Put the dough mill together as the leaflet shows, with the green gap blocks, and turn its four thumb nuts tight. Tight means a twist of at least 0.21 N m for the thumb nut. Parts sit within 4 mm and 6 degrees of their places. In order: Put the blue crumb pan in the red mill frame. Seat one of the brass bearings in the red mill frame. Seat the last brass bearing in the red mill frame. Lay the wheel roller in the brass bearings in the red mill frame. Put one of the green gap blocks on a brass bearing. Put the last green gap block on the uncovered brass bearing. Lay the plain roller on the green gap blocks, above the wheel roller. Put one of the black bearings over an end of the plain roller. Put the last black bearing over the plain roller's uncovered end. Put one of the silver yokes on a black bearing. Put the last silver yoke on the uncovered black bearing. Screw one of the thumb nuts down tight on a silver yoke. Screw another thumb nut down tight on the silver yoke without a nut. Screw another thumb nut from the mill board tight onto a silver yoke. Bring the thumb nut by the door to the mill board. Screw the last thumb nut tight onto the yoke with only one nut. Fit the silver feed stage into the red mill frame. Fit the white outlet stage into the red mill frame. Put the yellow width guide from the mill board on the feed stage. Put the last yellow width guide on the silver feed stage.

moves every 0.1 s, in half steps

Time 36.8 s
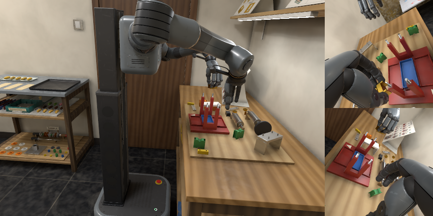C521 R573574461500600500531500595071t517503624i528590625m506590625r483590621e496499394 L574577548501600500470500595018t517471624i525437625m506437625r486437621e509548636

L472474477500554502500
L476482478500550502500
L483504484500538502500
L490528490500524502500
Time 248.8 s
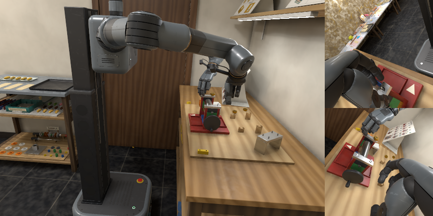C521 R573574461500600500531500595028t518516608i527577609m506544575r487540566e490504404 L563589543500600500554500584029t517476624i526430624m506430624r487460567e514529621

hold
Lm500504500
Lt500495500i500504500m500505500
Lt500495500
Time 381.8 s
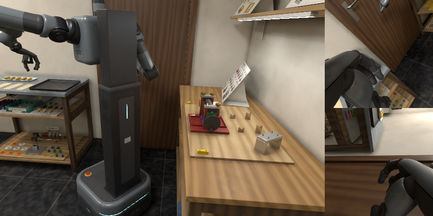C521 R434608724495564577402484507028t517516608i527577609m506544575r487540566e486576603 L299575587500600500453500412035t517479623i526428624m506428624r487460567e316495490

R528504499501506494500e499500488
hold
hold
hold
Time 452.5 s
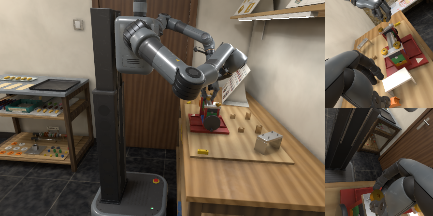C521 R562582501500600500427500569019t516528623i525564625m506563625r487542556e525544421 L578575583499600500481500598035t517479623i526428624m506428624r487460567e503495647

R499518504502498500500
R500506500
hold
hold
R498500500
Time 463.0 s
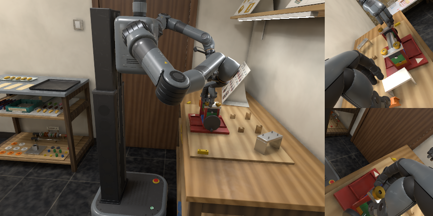C521 R563589499499600500470499596034t517524623i526575625m506573625r487540566e513545413 L578575583500600500481500598035t517479623i526428624m506428624r487460567e503495647

R535502507i499493499m500491498
R514500530i499490499m500499500
R492500547i499490499m500503501
R477498534m500505501
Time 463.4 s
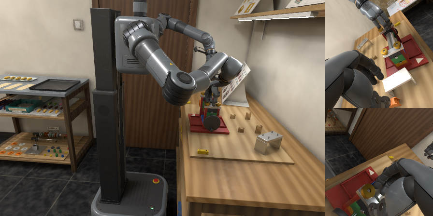C521 R566589504500600500471500596027t517524623i525568624m506566624r487540566e517547417 L578575582499600500481500598035t517479623i526428624m506428624r487460567e503495647

R471500504i500501500
R468500487
R464500486
R459500491t505505500
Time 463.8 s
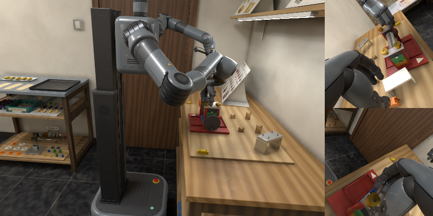C521 R561589503500600500471500596035t513518624i526569624m506570624r487540566e514547414 L578575582499600500481500598035t517479623i526428624m506428624r487460567e503495647

R462500494t506508500
R485500474t505510500
R510500451t502506500
R526500465t499500500
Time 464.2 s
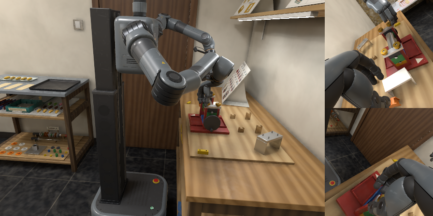C521 R557589498500600500471500596027t519526624i526569624m506571625r487540566e509545410 L578575583500600500481500598035t517479623i526428624m506428624r487460567e503495647

R531502490t498498500
R536502503m500493499
R540502506m500489498
R540500506m500488498
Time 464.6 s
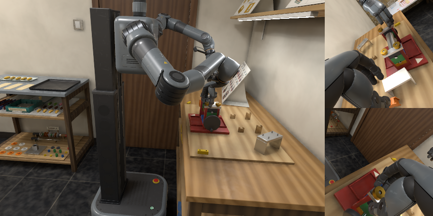C521 R562589499499600500470499595033t517525624i526575625m506573625r487540566e513546413 L578575583500600500481500598035t517479623i526428624m506428624r487460567e503495647

R537500508t500499500m500491498
R517500528i499491499m500499500
R492502547i499490499m500503500
R475500534i500496500m500504501
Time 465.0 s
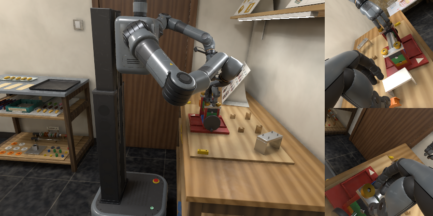C521 R566589504499600500471500596027t517524624i525569624m506567624r487540566e517547417 L578575582499600500481500598035t517479623i526428624m506428624r487460567e503495647

R471498504i500501500
R468500487
R464500488t503503500
R460500494t505505500
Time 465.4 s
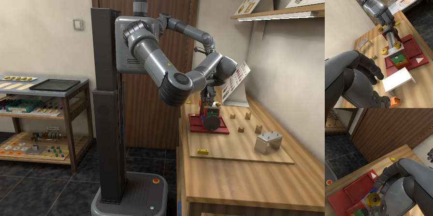C521 R561589503500600500471500596035t513518624i526569624m506569625r487540566e514547414 L578575582499600500481500598035t517479623i526428624m506428624r487460567e503495647

R462500494t506508499
R483500474t505510499
R510500451t502506499
R526500465t499500500
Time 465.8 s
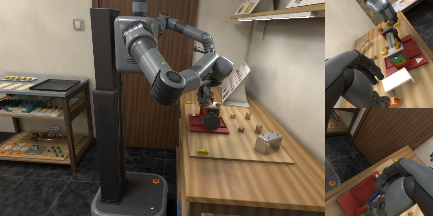C521 R557589498500600500471500596027t519526623i526570624m506570625r487540566e508545410 L578575583500600500481500598035t517479623i526428624m506428624r487460567e503495647

R530500492
R527502516m500493498
R519502524m500490497
R508500518t499499500m500491497
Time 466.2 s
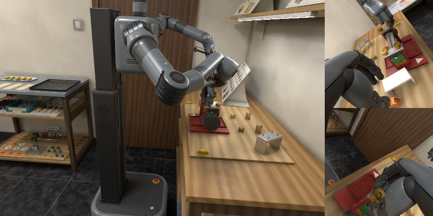C521 R561589500500600500471500596029t517525623i526570624m506570624r487540566e512546413 L578575583499600500481500598035t517479623i526428624m506428624r487460567e503495647

R501500506m500497499
Rm500501501
Rm500502501
R500500502t500502500i500498500m500499501
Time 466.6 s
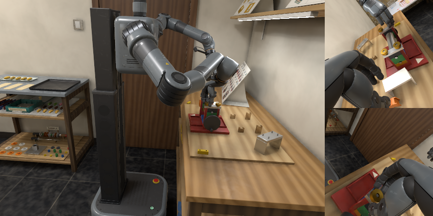C521 R561589501500600500471500596029t517524623i526570624m506568624r487540566e513546413 L578575582500600500481500598035t517479623i526428624m506428624r487460567e503495647

Rt500504500i500496500m500496500
Rt500505500i500496500m500495500
Rt500504500i500496500m500495500
Rt500499500i500501500m500495500
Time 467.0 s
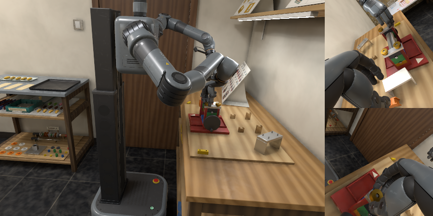C521 R562589501500600500471500596022t516527624i525567625m506564625r487540566e513546414 L578575583499600500481500598035t517479623i526428624m506428624r487460567e503495647

Rt501505499i500497499m500498499
Rt502518495i499492498m500493497r500501498
Rt503524492i499489497m500491495r500500497
R500500500500502500500
R500500500500522500500t502523493i499488497m500489496r500500497
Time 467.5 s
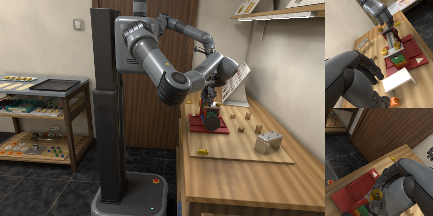C521 R562589501500600500473500596019t517529623i525566624m506563624r487540564e513546413 L578575582499600500481500598035t517479623i526428624m506428624r487460567e503495647

R500498500500544500500m500489496r500500497
R500498500500556500500t503525491i499487496m500488495r500500497
R500500500500558500500r500500497
R500500500500556498500t504526491i499487496
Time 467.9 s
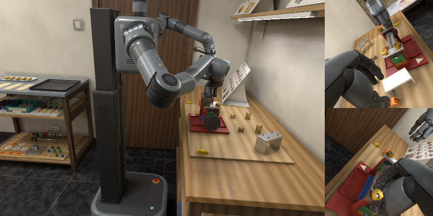C521 R561589501499600500513500599019t515529623i525565624m506563624r487540560e505547410 L578575583499600500481500598035t517479623i526428624m506428624r487460567e503495647

R502500500500556498500t505527490m500487494r500501497
R502500500502556500500t506528489i499486495m500486493
R502500498502552500500t507531488i499485495m500485493
R500500500500534500500i499484495m500488495r500501499
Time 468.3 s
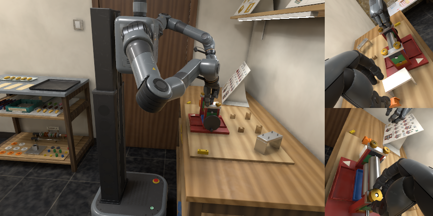C521 R562589501500600501549499587017t514530623i525565624m506561623r487541557e497550409 L578575582499600500481500598035t517479623i526428624m506428624r487460567e503495647

Rt508530488
Rr500501499
hold
Rt507523492i499488496m500491496
R500498502t502508498i500496499m500497499
Rt500499500i500501500m500501500
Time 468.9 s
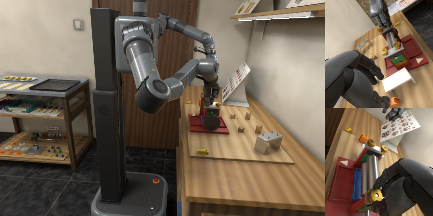C521 R562589501500600500551500586018t513529623i525565625m506561624r486542556e497551409 L578575583499600500481500598035t517479623i526428624m506428624r487460567e503495647

Rt500499500m500501500
R498498500500494500500t500499500i500502500m500502500
R498500500500464500500t501499500i500502500m500502500
R500502500498430500500t501496500i500505500m500505500r500499502
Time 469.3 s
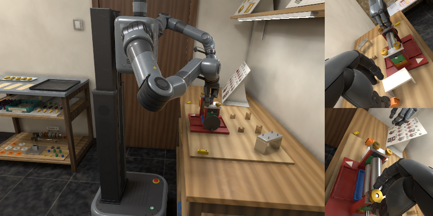C521 R561589501500600500535500594023t513526623i525568625m506564624r486542556e499549408 L578575583500600500481500598035t517479623i526428624m506428624r487460567e503495647

R500500500500414500500t503496500m500506500r500499505
R500498500500418500500t503498500i500502500m500506500r500498506
R500498502502448500500i500499500m500503500r500498506
R500498502500480500500r500499505
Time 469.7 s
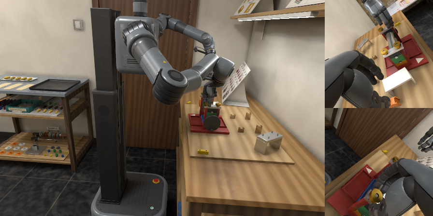C521 R562589501500600501488500599030t516524623i526570625m506570624r487540563e510544410 L578575583499600500481500598035t517479623i526428624m506428624r487460567e503495647

Rm500499500r500500504
Rm500499501
Rt501502501i500497500m500498501
Rt501504500i500495500m500496500
